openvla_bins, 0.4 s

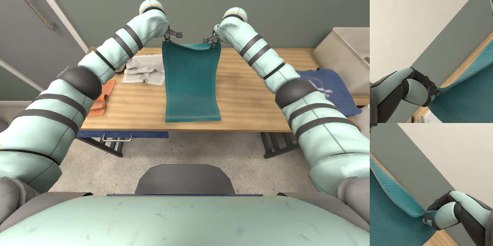R 139 -375 586, 0 17 99, 0 -99 17, 1, tips 14 32 104, 17 46 104, 5 45 104. L -81 -384 571, 0 17 98, -1 98 -17, 0, tips 17 -38 102, 19 -46 105, 7 -43 104. Base. Head 0 57. Camera 1382, 0 -46 -89

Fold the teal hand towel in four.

127 123 127 132 128 128 0 128 128 128 128 128 128 128 128 128 128 123 127 133 127 126 0 128 128 128 128 128 128 128 128 128 128 128 128 128 128
